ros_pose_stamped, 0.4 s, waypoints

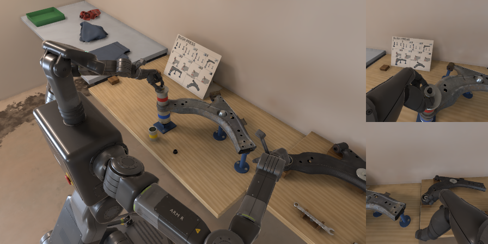R 506 -380 1052, 21 56 -80, 94 -35 0, 76, tips 15 1 125, 24 92 126, 6 92 125, -10 41 66, -21 39 59. L 503 271 1029, 28 -55 -79, -89 -46 0, 12, tips 16 -27 124, 15 -64 125, 7 -45 63, -10 -43 56, -22 -42 51. Base. Camera -140 -668 1833, 47 56 -68, 76 -65 -1
right_pose: {position: {x: 0.5059, y: -0.3804, z: 1.0521}, orientation: {x: -0.778, y: -0.543, z: -0.260, w: 0.180}}
right_gripper: {position: 0.0764}
right_thumb: {thumb_x: 0.0147, thumb_y: 0.0007, thumb_z: 0.1246}
right_index: {index_x: 0.0238, index_y: 0.0921, index_z: 0.1256}
right_middle: {middle_x: 0.0063, middle_y: 0.0922, middle_z: 0.1255}
right_ring: {ring_x: -0.0101, ring_y: 0.0407, ring_z: 0.0662}
right_little: {little_x: -0.0211, little_y: 0.0393, little_z: 0.0593}
left_pose: {position: {x: 0.5034, y: 0.2712, z: 1.0292}, orientation: {x: 0.807, y: -0.492, z: 0.279, w: 0.169}}
left_gripper: {position: 0.0123}
left_thumb: {thumb_x: 0.0159, thumb_y: -0.0272, thumb_z: 0.1243}
left_index: {index_x: 0.0150, index_y: -0.0643, index_z: 0.1254}
left_middle: {middle_x: 0.0066, middle_y: -0.0448, middle_z: 0.0631}
left_ring: {ring_x: -0.0103, ring_y: -0.0429, ring_z: 0.0557}
left_little: {little_x: -0.0224, little_y: -0.0422, little_z: 0.0506}
base: {forward: 0.0000, left: 0.0000, turn_left: 0.000}

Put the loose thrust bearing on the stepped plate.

right_pose: {position: {x: 0.5058, y: -0.3804, z: 1.0522}, orientation: {x: -0.778, y: -0.543, z: -0.260, w: 0.180}}
right_gripper: {position: 0.0765}
right_thumb: {thumb_x: 0.0148, thumb_y: 0.0008, thumb_z: 0.1246}
right_index: {index_x: 0.0238, index_y: 0.0923, index_z: 0.1256}
right_middle: {middle_x: 0.0062, middle_y: 0.0923, middle_z: 0.1255}
right_ring: {ring_x: -0.0101, ring_y: 0.0407, ring_z: 0.0663}
right_little: {little_x: -0.0215, little_y: 0.0393, little_z: 0.0586}
left_pose: {position: {x: 0.5029, y: 0.2716, z: 1.0296}, orientation: {x: 0.812, y: -0.486, z: 0.278, w: 0.166}}
left_gripper: {position: 0.0104}
left_index: {index_x: 0.0150, index_y: -0.0644, index_z: 0.1254}
left_ring: {ring_x: -0.0103, ring_y: -0.0430, ring_z: 0.0556}
left_little: {little_x: -0.0221, little_y: -0.0422, little_z: 0.0505}
base: {forward: 0.0001, left: 0.0000, turn_left: 0.000}
